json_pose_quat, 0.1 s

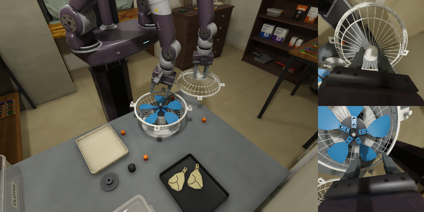R 337 -26 141, -22 -7 -97, -84 -50 23, 64. L 393 223 146, -1 -1 -100, 79 61 -1, 41. Base. Camera 783 -473 632, -52 52 -68, 71 70 -2
{"right": {"position": [0.337, -0.026, 0.141], "rotation": [0.087, 0.862, -0.493, -0.079], "gripper": 0.064}, "left": {"position": [0.393, 0.223, 0.146], "rotation": [0.004, -0.440, -0.898, 0.005], "gripper": 0.041}, "base": [0.000, 0.000, 0.000]}

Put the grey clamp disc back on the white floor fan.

{"right": {"position": [0.343, -0.047, 0.176], "rotation": [0.092, 0.836, -0.537, -0.068]}, "left": {"position": [0.393, 0.223, 0.147], "rotation": [0.004, -0.440, -0.898, 0.004], "gripper": 0.031}}
